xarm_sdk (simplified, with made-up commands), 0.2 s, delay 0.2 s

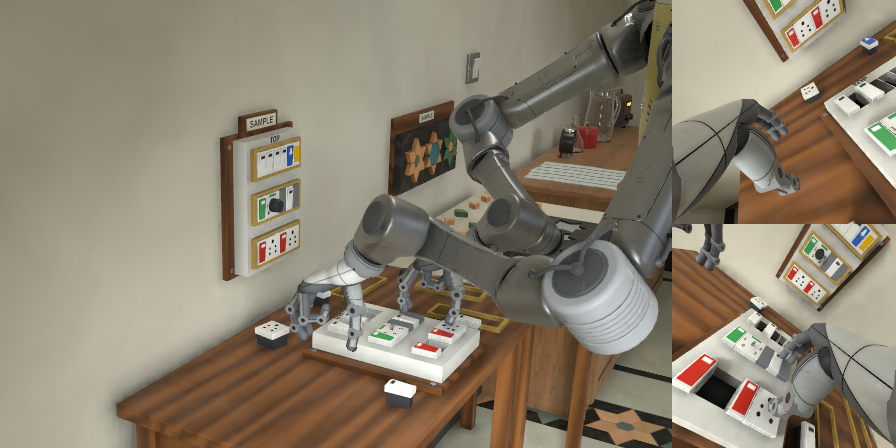R 456 55 74, 13 -3 -99, 96 -25 14, 66, tips 12 11 134, 26 93 136, 7 93 136, -11 43 71. L 582 262 99, 0 0 -100, -98 21 0, 68, tips 12 -9 134, 25 -93 135, 7 -93 136, -11 -44 71. Camera 269 1413 647, 25 -92 -29, -96 -26 2
right.set_servo_cartesian([456.1, 54.5, 73.8, 172.1, -0.2, 75.6])
right.set_gripper_position(544)
right.move_thumb(12.1, 10.7, 133.5)
right.move_index(26.0, 93.2, 135.9)
right.move_middle(6.6, 93.3, 135.5)
right.move_ring(-10.7, 43.3, 70.9)
left.set_servo_cartesian([582.1, 262.2, 99.4, -179.9, 0.0, -102.4])
left.set_gripper_position(557)
left.move_thumb(11.7, -9.0, 134.4)
left.move_index(25.3, -93.3, 135.4)
left.move_middle(6.8, -93.2, 135.6)
left.move_ring(-10.6, -43.8, 70.8)

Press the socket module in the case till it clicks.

right.set_servo_cartesian([458.0, 54.1, 86.5, 169.9, -0.1, 75.0])
right.set_gripper_position(577)
right.move_thumb(11.4, 7.9, 134.8)
right.move_index(25.9, 93.4, 135.9)
right.move_middle(6.6, 93.5, 135.6)
left.set_servo_cartesian([583.0, 263.7, 99.9, -179.9, -0.1, -102.4])
left.set_gripper_position(559)
left.move_thumb(11.8, -9.1, 134.4)
left.move_index(25.2, -93.4, 135.4)
left.move_middle(6.8, -93.4, 135.6)
left.move_ring(-10.6, -44.0, 70.6)
